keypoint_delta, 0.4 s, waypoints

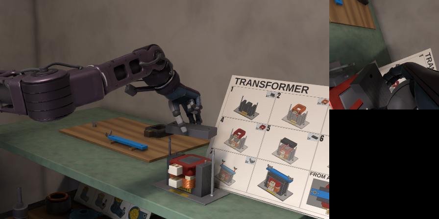R 64 292 1120, 35 91 -20, 50 0 87, 44, tips 13 11 105, 21 68 106, 6 68 105, -9 36 47, -18 35 42. Base. Camera 454, 0 22 98, 100 -1 0

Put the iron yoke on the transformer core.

R506520512485499501490499461t502533490i498482497m499482495r501499501l501499501 B500500500
